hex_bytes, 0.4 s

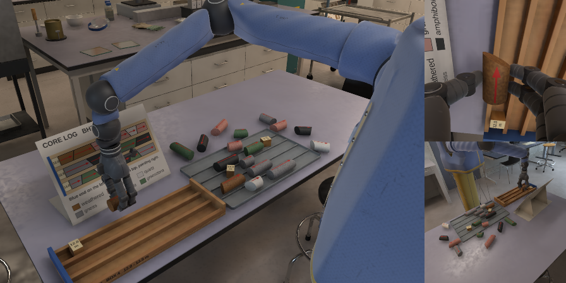R -296 744 900, 0 100 2, 69 1 -72, 36, tips 0 -29 176, 15 29 178, -15 30 178. Base. Camera 857, 0 51 86, 100 0 0

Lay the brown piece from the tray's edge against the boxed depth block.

3C78E28747F180289FDD6800800800800800800800800800800800800
